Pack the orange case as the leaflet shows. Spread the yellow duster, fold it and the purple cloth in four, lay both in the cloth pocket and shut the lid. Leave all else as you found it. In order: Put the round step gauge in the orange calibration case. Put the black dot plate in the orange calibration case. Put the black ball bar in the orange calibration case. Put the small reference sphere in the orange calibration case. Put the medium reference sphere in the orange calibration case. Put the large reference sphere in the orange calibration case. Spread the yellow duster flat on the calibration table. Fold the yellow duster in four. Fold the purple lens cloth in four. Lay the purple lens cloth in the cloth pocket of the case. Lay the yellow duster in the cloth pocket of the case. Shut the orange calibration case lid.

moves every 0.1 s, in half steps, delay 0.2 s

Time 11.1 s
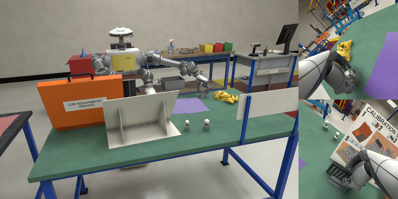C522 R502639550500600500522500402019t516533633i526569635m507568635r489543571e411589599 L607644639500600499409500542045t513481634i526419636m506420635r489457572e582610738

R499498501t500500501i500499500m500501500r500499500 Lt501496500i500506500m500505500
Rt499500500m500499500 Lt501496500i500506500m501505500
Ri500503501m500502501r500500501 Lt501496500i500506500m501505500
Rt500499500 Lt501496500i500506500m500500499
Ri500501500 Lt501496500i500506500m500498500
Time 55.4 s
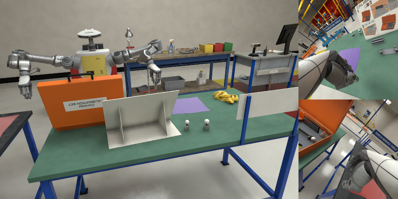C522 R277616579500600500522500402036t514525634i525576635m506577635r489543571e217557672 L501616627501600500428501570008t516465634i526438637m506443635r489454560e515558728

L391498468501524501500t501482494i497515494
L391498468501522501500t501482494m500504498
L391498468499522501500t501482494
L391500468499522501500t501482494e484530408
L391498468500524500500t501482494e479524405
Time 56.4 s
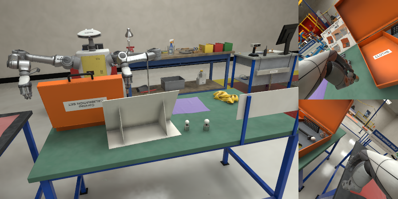C522 R277616579500600500522500402036t514525634i525576635m506577635r489543571e217557672 L446616609501600501462500592008t516465634i528439636m507443635r489454560e507572683

L392498469500524500500t501482494e445512414
L391498468499524501500t501482494i495514494e436510417
L391498468499522501500t501482494e435506421
L392498469499522501500t501482494i495515494
L392498469499522501500t501482494m500503498
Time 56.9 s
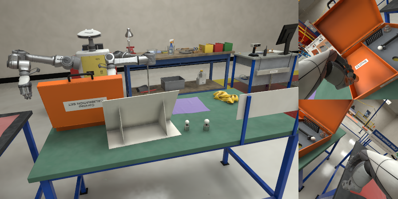C522 R277616579500600500522500402036t514525634i525576635m506577635r489543571e217557672 L418616600501600500481500598008t516465634i527439636m507443635r489454560e492575661

L394496468499522501500t501482494
L395498469499524501500t501482494
L397504471499524501500t501482495
L409526472500520503500t500483495
L429548478500514503500t500483495e443530469
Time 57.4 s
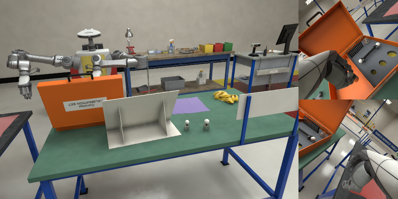C522 R277616579500600500522500402036t514525634i525576635m506577635r489543571e217557672 L390616591501600500501500600008t516465634i526438636m507442635r489454560e472577644

L460556489499508501500t500482494m500503499
L487548499t500482494
L503532503t499486495m500502500
Lt499486495
Lt499486495
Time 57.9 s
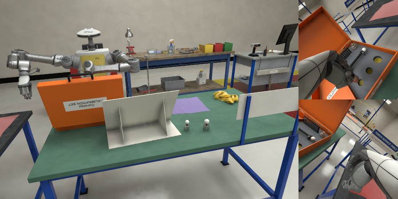C522 R277616579500600500522500402036t514525634i525576635m506577635r489543571e217556672 L377628587501600501510499600001t517461633i525442635m507444634r489454561e465584640

L501496501499500501500t499486495
Lt499486495
L503500503t498486495
L503508506493500499500t498486495
L503516508489502497500t498486495
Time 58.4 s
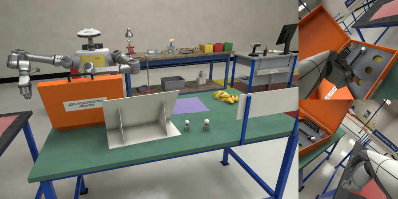C522 R277616579500600500522500402036t514525634i525576635m506577635r489543571e217556672 L377628587501600500510500600001t517461633i525442635m507445634r489454561e465585640

L503524508486502497500t498486495
L503530508489502497500t498486495
L501530507493500499500t498486495
L500522503t497486495
L501518501t497486495
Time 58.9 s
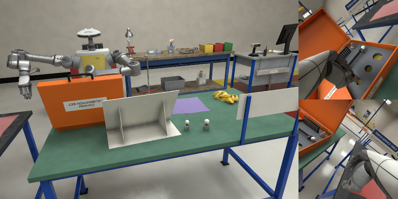C522 R277616579500600500522500402036t514525634i525576635m506577635r489543571e217556672 L377634588503600491511508599001t517461633i525442635m507445634r489454561e466591642

L503520503t497486495
L503520503t497486495
L501520501t497486495
L501514501t497486495
Lt496486495
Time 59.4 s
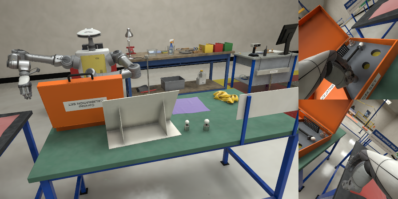C522 R277616579500600500522500402036t514525634i525576635m506577635r489543571e217556672 L377639588503600491511509599001t517461633i525442635m507445634r489454561e465594642

Lt496486495
Lt496486495
Lt496486495
Lt496486495
Lt495487495
L503496503t495487495
Lt495486495
Lt495486496i498512496
Lt495486496
Lt495486495m500501500
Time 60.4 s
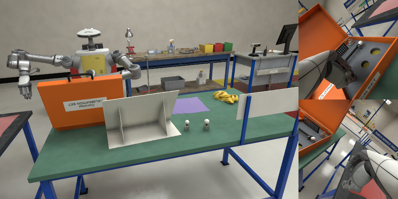C522 R277616579500600500522500402036t514525634i525576635m506577635r489543571e217556672 L378641588503600491511509599001t517461633i525442635m507445634r489454561e466595642

R500496511t499496500i500504500m500504500 Lt497493498i498506498
R497490523t499493500i500508500m500507500 Lt500500499i499500500m500499500
R494484540t498490500i500510500m500510500 Li499499500
R492480551t498489500i500511501m500511501 L501496504t500500499i499499500m500498500
R490482552t498490500i500510501m500510501 Lt500500499i499499499
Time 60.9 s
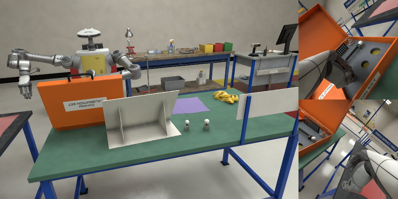C522 R276616581500600500522500402043t514521634i525580635m506581635r489543571e217554674 L377642587503600491511509599002t516462634i526442636m507445634r489454561e466595642

R492484542i500506500m500506500 Lt500501500i500499499m500498500
R494490528 L501488501t499504500i500494499m500495500
L500468500t498509501i500489499m500488500r500502505e500474494
L501448501t498514500i500484499m500482500r500501506e501458493
L500434503t497515500i499483499m500482500r500501506
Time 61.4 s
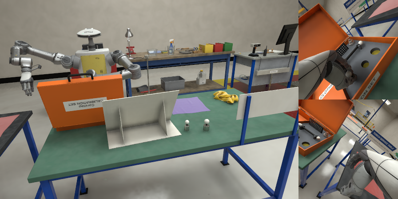C522 R274612592500600500522500402068t512508634i525593635m506593635r489543571e220540685 L378640588503600491511509599012t516466634i526437635m507440634r489454561e466593642

L508424500501496501500i500488501m500487501r500501506
L525418494503492500500t499509500i500492501m500490501
L548426486504482501500t499508500i500493501m500491501r500501503
L569442476507474504500t498509500i500491500m500490500
L581456470509468506500t499506500r500500501
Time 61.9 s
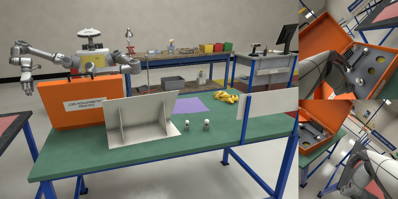C522 R274612592500600500522500402069t512508634i525593635m506593635r489543571e220540685 L381622587503600492507508599051t513484634i526417635m507417635r489456570e468581642

L582464469510468504500t500502500e525472514
L571470474507472501500t500499500i500499500e521474510
L554476483504480501500t500498500e516480510
L532486490501488501500
L517492497500494500500
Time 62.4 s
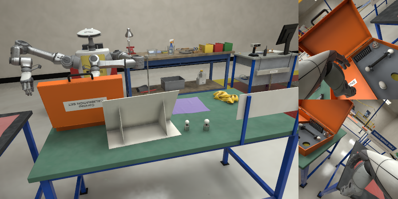C522 R274612592500600500522500402069t512508634i525593635m506593635r489543571e220540685 L399613580500600499481501598065t512490634i526409635m507409635r489456571e475575646

hold
L500498503
L500498503500500500500
B501501500
B503506500
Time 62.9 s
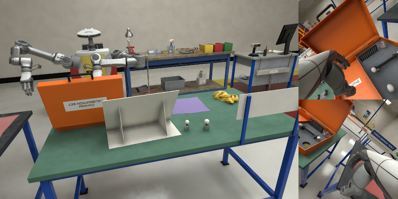C522 R274612592500600500522500402069t512508634i525593635m506593635r489543571e220540685 L402612579500600500478500597065t512490634i526409635m507409635r489456571e475574646

B506513500
B510520500
L507500501 B514526500
B518533500
B521539500
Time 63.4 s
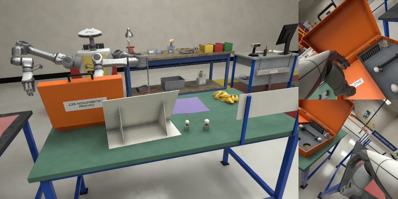C522 R279612590501600500522500402069t512508634i525593635m506593635r489543571e225540684 L406612578500600500477500597065t512490634i526409635m507409635r489456571e480575645

B524545500
B526550500
B529554500
B531558500
B533562500
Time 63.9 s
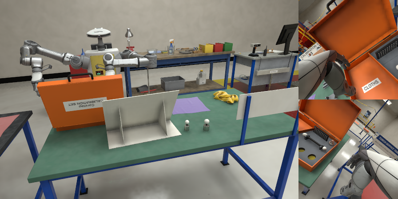C522 R304612583500600500522500402069t512508634i525593635m506593635r489543571e253540676 L432612570500600500477500597065t512490634i526409635m507409635r489456571e509575637

B534565500
B535566500
B535567500
B536568500
B536568500
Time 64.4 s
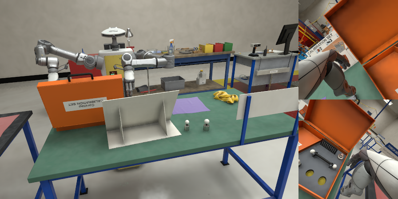C522 R340612573500600500522500402069t512508634i525593635m506593635r489543571e289540666 L467612560499600500477500597065t512490634i526409635m507409635r489456571e544574627

B536567500
B535565501
B533562500
B531559500
B529556500
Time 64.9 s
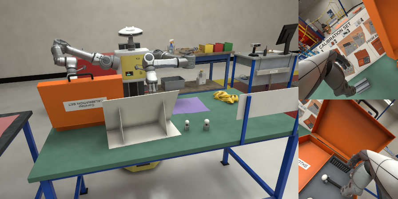C522 R377612563500600500522500402069t512508634i525593635m506593635r489543571e326540655 L505612550499600500477500597065t512490634i526409635m507409635r489456571e581574617

B527552500
B525546500
B522540500
B518535500
B515529500
